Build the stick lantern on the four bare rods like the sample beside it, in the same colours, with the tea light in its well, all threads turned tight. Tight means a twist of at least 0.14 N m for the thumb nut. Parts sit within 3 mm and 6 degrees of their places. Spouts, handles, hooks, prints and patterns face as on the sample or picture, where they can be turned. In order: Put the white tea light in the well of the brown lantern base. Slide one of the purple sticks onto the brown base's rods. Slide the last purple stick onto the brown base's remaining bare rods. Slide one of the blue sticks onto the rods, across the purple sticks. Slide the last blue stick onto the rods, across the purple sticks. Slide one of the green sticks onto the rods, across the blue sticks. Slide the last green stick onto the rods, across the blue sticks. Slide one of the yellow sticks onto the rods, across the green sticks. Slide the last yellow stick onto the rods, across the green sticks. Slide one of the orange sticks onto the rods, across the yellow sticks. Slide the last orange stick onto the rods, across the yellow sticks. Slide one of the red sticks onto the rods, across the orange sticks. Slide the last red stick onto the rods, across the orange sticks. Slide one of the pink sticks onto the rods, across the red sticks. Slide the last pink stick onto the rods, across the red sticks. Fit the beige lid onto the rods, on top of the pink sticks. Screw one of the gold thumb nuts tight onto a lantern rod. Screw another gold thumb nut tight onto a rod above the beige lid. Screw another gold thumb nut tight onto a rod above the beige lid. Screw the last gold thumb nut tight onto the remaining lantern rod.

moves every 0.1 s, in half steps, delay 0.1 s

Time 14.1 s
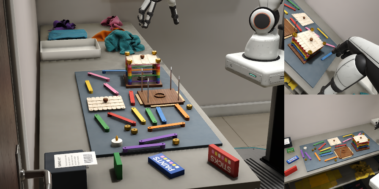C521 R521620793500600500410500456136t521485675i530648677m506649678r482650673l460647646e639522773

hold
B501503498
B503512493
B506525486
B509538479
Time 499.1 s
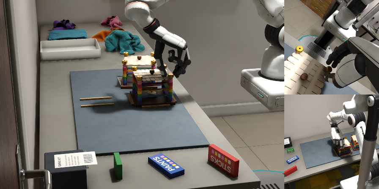C521 R527644682500600499595501532028t522543677i534591678m509592678r486557584l469558576e589542697

R501498498503386500500r500500503l501498504
R503498500502386501500l501498504
R503496500503390502500r500500503
R502496501503390502500r500500503l500500502
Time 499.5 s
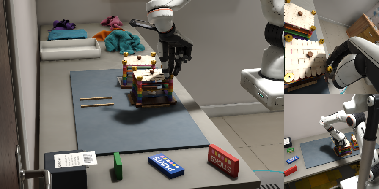C521 R527644682500600499539501592029t521541677i534591678m509592678r486557590l470555582e602535693

R503498500502388501500r500500503l500501502
R504498501499388502500r500500503
R506498502499388502500
R505496504500396503500
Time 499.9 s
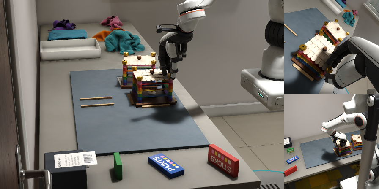C521 R527644681501600500457500590029t521541677i534591678m509592678r486557593l470555585e621527701

R504498501499402502500
R504498501499416502500
R505498504498426503500
R503498502496438502500
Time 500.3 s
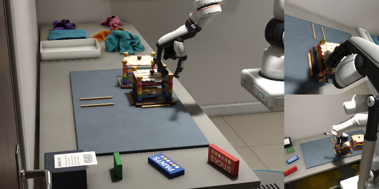C521 R527644681501600501408501539029t521541677i534591678m509592678r486557594l470555585e637524711

R503496502496450502500
R502496501499460502500
R500498503499466502500
R499498502497472500500
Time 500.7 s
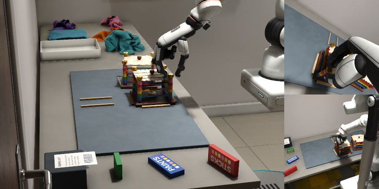C521 R528643681500600501400500500029t521541677i534591678m509592678r486557594l470555585e643524714

R500498503497476500500
R500498503497478500500
R500500503499480502500
R499500502500480500500
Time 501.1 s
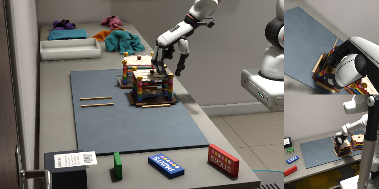C521 R528643682500600500402500480029t521541677i534591678m509592678r486557594l470555585e644524714

R502500501500480500500
R502498501498478499500
R502498501498474499500
R499498502500472500500
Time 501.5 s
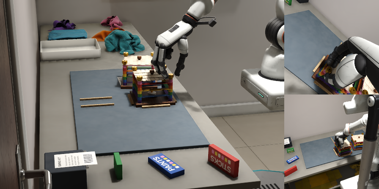C521 R528643682500600501406500465029t521541677i534591678m509592678r486557594l470555585e643523714

R502500501500468500500
R502500501499460502500
R499498502497452500500
R499498502498444499500
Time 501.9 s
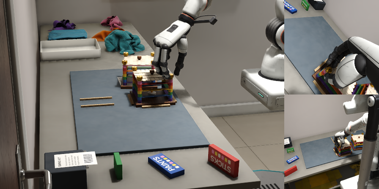C521 R528643682500600501418500443029t521541677i534591678m509592678r486557594l470555585e639524713

R500500503500434500500
R500500503500422500500
R500500503500412497500
R500502503500402497500
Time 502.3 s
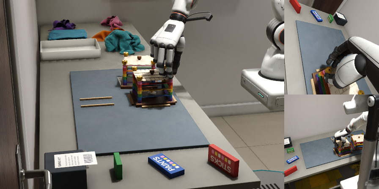C521 R527643682498600501454500411029t521541677i534591678m509592678r486557594l470556585e627525714

R499504504500396497500
R499504504501394496500
R500506503502394497500
R500506503502414497500
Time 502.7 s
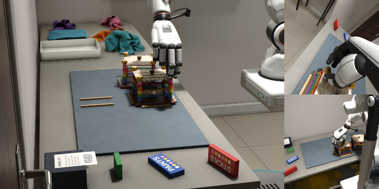C521 R527643682498600499528500404029t521541677i534591678m509592678r486557594l470556585e606531714

R500504503504456495500
R502502504504488495500
hold
hold
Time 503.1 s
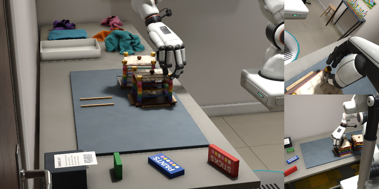C521 R527644682499600500563500422029t521541677i534591678m509592678r486557594l470556585e596536711

R502498501
Rt500503500i500497500m500498500
R503498502500504500500t500505500i500494500m500496500
R505500504500506500500t500505500m500495500
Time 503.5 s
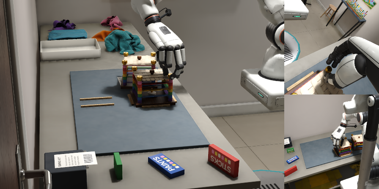C521 R527644682500600500563500422028t521542677i534591678m509591678r486557594l470556585e596536711

R505498504500508500500t500505500i500494500m500495500
R504498501500508500500t500505500i500494500m500495500
R502498501499508502500t500505500i500494500m500495500
R502498501499508502500t500500499i500494500m500501500
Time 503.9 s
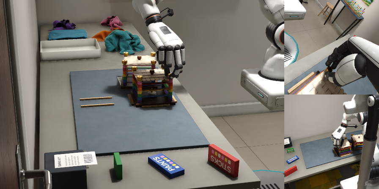C521 R527644683500600500558500419016t521547677i534583678m509586678r486557594l470556585e597535712

R502498501500510500500t500504499i499497499m500499499
R502500501500518500500t501511497i498495498m500495498r500500497l500500497
R502500501502550501500t502515496i498495497m500493497r500500496l501500496
R503498500500586503500t502511497m500495498r500500496l501501496
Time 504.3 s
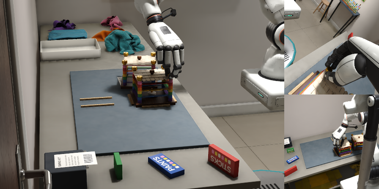C521 R527644683500600500550500414013t521548677i534581679m509584678r486557593l470556584e599534712

R504498501499604502500t502512496i499493497r500500496l501501496
R504496501499606502500t502514496i498492498m499495498r500500496l501501496
R504496501499600504500t502516495i498492497m499494497r500500496
R503498500499594504500t502517495i498491497m499493497r500501496l500501497
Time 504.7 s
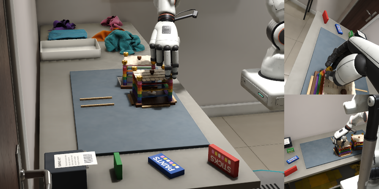C521 R528645682502600501483501401012t521550676i534581678m509584677r486557588l470557579e616527714

R503498500500582503500r499501496l500501497
R503496500500572503500r499501496l500501497
R503496500502560504500r499501496l500501497
R502498501502550504500
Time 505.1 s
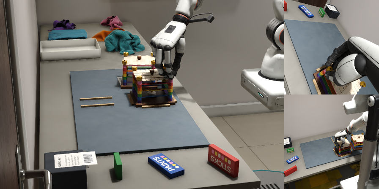C521 R528644682502600500428501431011t520550676i534581678m508584677r486558583l470558575e634524713

R500498500502540504500r500502498l500501498
R500498500502534501500
R500498500502528501500
R500498500502524501500r499502499
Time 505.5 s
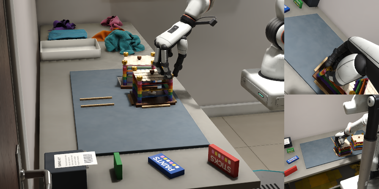C521 R528644682500600500409500458011t520550676i534581678m508583677r486559580l469559572e641523713

R500498500500522500500
R500498500500522500500
R502498501500520500500
R502498501500520500500
